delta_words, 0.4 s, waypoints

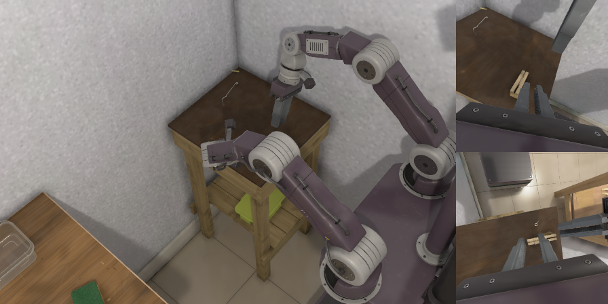R 71 1163 1074, -22 94 -26, -59 -34 -73, 29. L -11 1208 998, 40 69 60, 87 -7 -49, 13. Camera 2053, -6 77 63, 100 8 0

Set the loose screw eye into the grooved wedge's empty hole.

R right 34 up 1 away 23 tipaway 4 tipright 3 L right 14 down 1 away 1 tipnear 14 ccw 9 tipleft 5 open 7
